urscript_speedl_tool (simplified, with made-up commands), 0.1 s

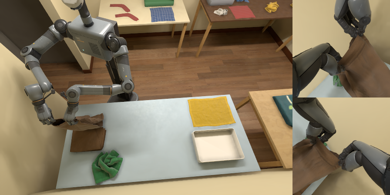R -622 882 301, -9 99 -13, 40 -8 -91, 0, tips 16 46 120, 24 54 124, 6 54 123, -13 50 121. L -509 924 309, -9 99 -13, 21 14 97, 1, tips 14 -35 124, 24 -51 125, 6 -54 127, -13 -48 121. Base. Camera 1329, 0 88 47, 100 0 0

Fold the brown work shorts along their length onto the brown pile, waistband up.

right: speedl(in_tool([-0.064, 0.067, 0.007, -0.11, 0.06, -0.03]), a=5)
right: rq_move(255)
right: set_thumb([0.000, 0.000, 0.000])
right: set_index([0.000, 0.000, 0.000])
right: set_middle([0.000, 0.000, 0.000])
right: set_ring([0.000, 0.000, 0.000])
left: speedl(in_tool([0.010, -0.092, 0.000, 0.09, -0.13, 0.03]), a=5)
left: rq_move(255)
left: set_thumb([0.000, 0.000, 0.000])
left: set_index([0.000, 0.000, 0.000])
left: set_middle([0.000, 0.000, 0.000])
left: set_ring([0.000, 0.000, 0.000])
set_base([0.000, 0.000, 0.00])
